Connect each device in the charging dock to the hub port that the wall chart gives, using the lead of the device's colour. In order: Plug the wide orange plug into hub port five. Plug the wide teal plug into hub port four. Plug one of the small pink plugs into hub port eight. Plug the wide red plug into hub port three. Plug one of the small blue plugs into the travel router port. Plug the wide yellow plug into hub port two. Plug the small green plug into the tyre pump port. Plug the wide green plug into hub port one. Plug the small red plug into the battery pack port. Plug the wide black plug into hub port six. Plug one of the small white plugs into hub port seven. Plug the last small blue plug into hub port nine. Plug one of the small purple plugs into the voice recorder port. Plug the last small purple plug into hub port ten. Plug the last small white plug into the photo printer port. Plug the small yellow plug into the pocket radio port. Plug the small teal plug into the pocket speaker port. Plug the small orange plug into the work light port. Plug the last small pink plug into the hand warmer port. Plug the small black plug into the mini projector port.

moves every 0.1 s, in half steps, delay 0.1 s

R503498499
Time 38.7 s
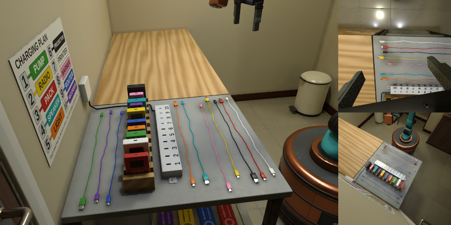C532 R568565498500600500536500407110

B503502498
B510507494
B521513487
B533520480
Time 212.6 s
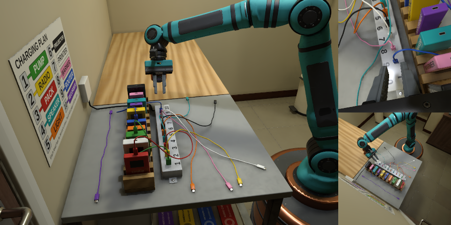C532 R485619483502580440401495490022

R470400428491450537500
R463420409488438547500
R456436399487430554500
R456450393487426559500
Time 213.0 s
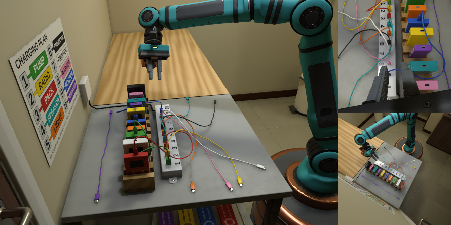C532 R481603473503578438409476465022

R455460390486426560500
R455468390487426562500
R455474391486428562500
R454478392486430564500
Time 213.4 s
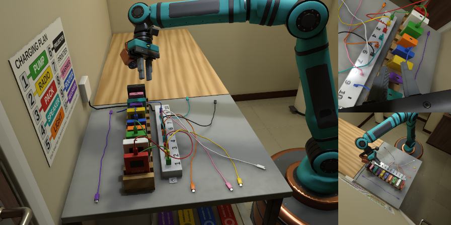C532 R473597457505575434442449437022

R455480390484430564500
R456482391485430565500
R453484392484430565500
R454484392485432567500
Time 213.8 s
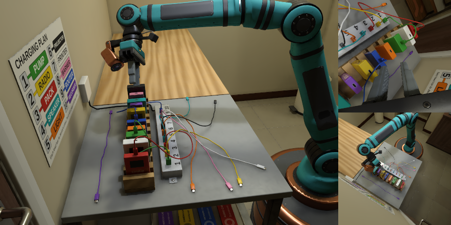C532 R466594440505572431490431428022

R454484392484434567500
R454490391483434568500
R455498391484436568500
R455516394484436568500
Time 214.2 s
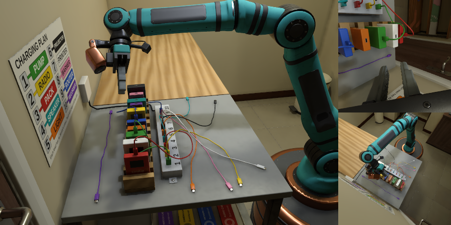C532 R458592423506568427540431439022

R455530393483438570500
R455544395483438570500
R455554395484438572500
R457568398484442571500
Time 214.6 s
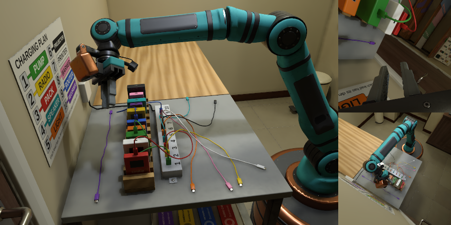C532 R451597407507564424580450465022

R460580404484446568500
R463602412486452559500
R468620424488458553500
R475636440490466543500
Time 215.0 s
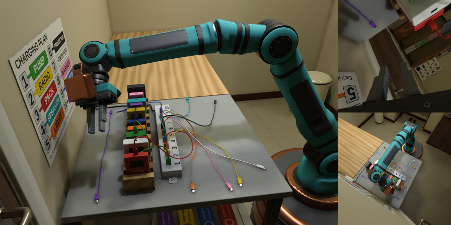C532 R444610392508561421598481495022

R483638454491476532500
R491626472493484522500
R495604486
R498576494
